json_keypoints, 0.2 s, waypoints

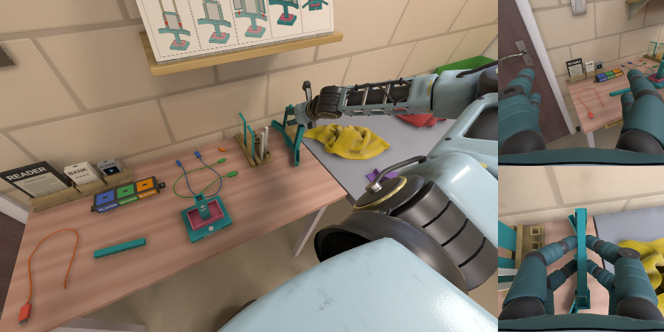R 483 -568 140, 65 -28 -71, -39 -92 0, 3, tips 19 -9 129, 19 10 130, -19 10 128, -19 -9 129. L 337 423 296, 84 -54 -7, -54 -83 -16, 112, tips 19 66 131, 19 -66 131, -19 -66 131, -19 66 131. Base. Head -39 50. Camera 112 -51 593, 50 -41 -76, -63 -78 0
{"right": {"points": [405.0, -535.2, 225.1, 487.9, -557.8, 140.5, 478.8, -578.9, 140.4], "thumb": [18.5, -9.1, 129.4], "index": [18.6, 10.1, 130.2], "middle": [-18.6, 10.2, 128.4], "ring": [-18.6, -9.3, 128.6]}, "left": {"points": [236.1, 487.7, 304.3, 301.3, 368.9, 285.2, 372.6, 477.7, 306.1], "thumb": [18.6, 66.1, 131.0], "index": [18.6, -66.1, 131.0], "middle": [-18.6, -66.1, 131.0], "ring": [-18.6, 66.2, 131.0]}, "base": [0.0, 0.0, 0.000], "head": [-0.682, 0.866]}

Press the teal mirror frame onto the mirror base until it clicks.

{"right": {"points": [392.2, -531.5, 245.8, 477.7, -552.0, 163.4, 470.8, -570.7, 163.4], "thumb": [18.6, 17.3, 112.6], "index": [18.6, -29.5, 99.0], "middle": [-18.6, -23.0, 104.6], "ring": [-18.6, 24.3, 103.8]}, "left": {"points": [235.4, 488.4, 303.9, 300.6, 369.6, 285.0, 371.9, 478.4, 305.9]}, "base": [0.0, -0.1, 0.000]}
